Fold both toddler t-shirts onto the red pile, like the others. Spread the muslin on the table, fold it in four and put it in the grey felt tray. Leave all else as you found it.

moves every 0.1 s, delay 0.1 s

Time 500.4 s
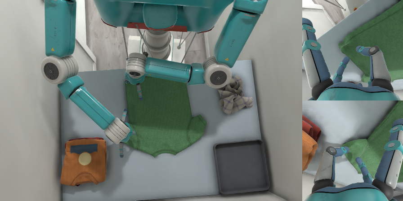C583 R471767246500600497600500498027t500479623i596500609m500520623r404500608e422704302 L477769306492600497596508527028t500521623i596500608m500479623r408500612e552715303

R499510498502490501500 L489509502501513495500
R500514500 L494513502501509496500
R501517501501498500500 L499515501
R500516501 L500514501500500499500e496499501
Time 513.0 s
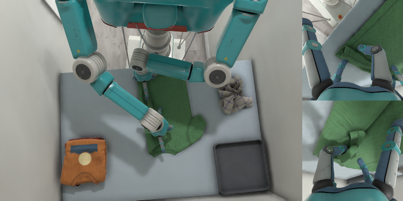C583 R513775251524596485597478511039t500474623i595500610m500526623r405500610e446711305 L492778309509599488599493511039t500526623i596500608m500474623r404500608e559718303

R508499502 L510499501502499497500
R508499502499500498500 L510499501502499498500
R509498501499500498500 L511498502501500498500e506498496
R509498501500500497500 L510498502501500498500
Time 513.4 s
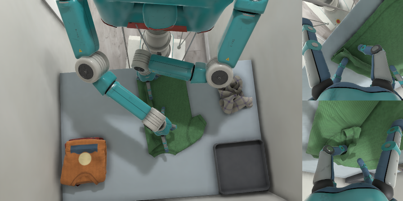C583 R517775251527595484596475512039t500474623i595500610m500526623r405500610e448711306 L497778310513599490599488512039t500526623i596500608m500474623r404500608e562718302

R507498501 L509498501501500498500
R506498501500500498500 L508499501
R505498501 L506499501501500499500
R503499501 L504499501
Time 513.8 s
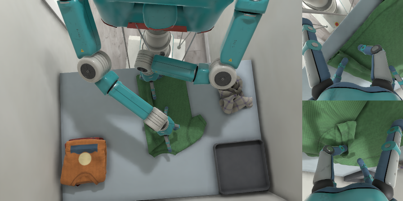C583 R520775251530594484595471512039t500474623i595500610m500526623r405500610e449711306 L501777310515599492598486512039t500526623i596500608m500474623r404500608e564718302

hold
hold
hold
R502498501499499499500 L502498501
R504498502499499498500 L503498501
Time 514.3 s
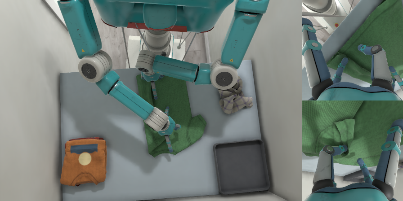C583 R521775251530594484595471512039t500474623i595500610m500526623r405500610e449711306 L502777310515599492598486512039t500526623i596500608m500474623r404500608e564718302

R506498502500500497500 L505498501499500501500
R508498502501500496500 L506498501
R510498502501500495500 L507497501499500502500
R512498503500499495500 L508495501499500502500
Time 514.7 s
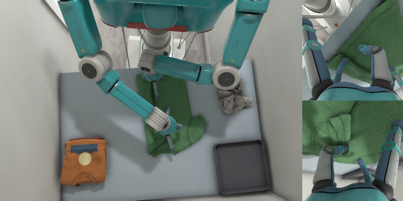C583 R524774252535592485593466512039t500474623i595500610m500526623r405500610e450711307 L504777310514599491598487512039t500526623i596500608m500474623r404500608e568718301

R512498503500499495500 L509494501498500502500
R513498502500500496500 L509492501498500503500
R513497502500500496500 L509491501498501503500
R512497502500500496500 L509490501497501503500
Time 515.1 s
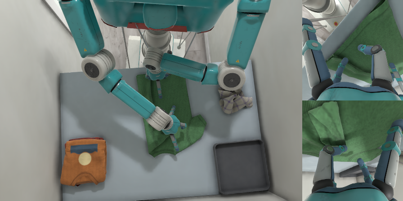C583 R529774253542590485591460513039t500474623i595500610m500526623r405500610e453712308 L507774310510599489599491512039t500526623i596500608m500474623r404500608e573717300

R508496502 L509490500
R505494503 L509490500498500501500
R504491502499500501500 L508490500498500502500
R503489501 L508491500
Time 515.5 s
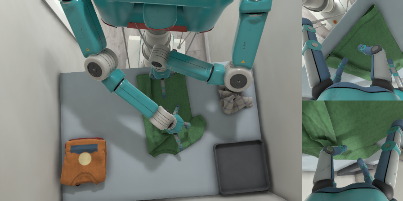C583 R533772254544589485590458513039t500474623i595500610m500526623r405500610e455711308 L511771310507599485599494511039t500526623i596500608m500474623r404500608e578716299

R502488501499500502500 L507491500499500501500
R501488501499500502500 L507491500499500501500
R501489501 L505493500499500501500
R501491501 L503495500499500501500
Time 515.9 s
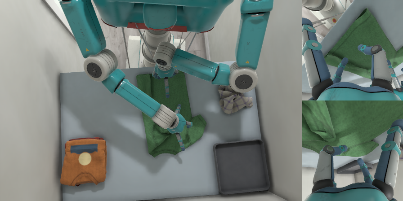C583 R533768254542589484591460513039t500474623i595500610m500526623r405500610e454710307 L514768310505599484599496511039t500526623i596500608m500474623r404500608e581715298

hold
hold
hold
R495498499500500501500t500491500m500509500
